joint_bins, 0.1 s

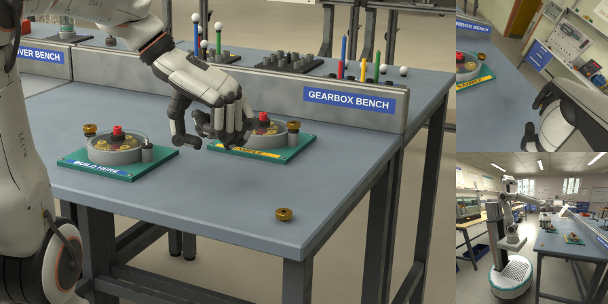R joints -19 -16 122 -66 88 71, 468 -4 89, 3 -3 -100, 42 -91 4, 20, tips 23 38 155, 24 96 156, 9 62 105, -14 57 94, -30 56 84. Torso joints 328. Base. Camera -458 -687 536, 76 53 -36, 57 -82 0

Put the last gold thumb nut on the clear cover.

142 125 131 132 119 123 38 128 128 128 128 128 128 128 128 128 128 128 128 128 128 128 128 128 128 128
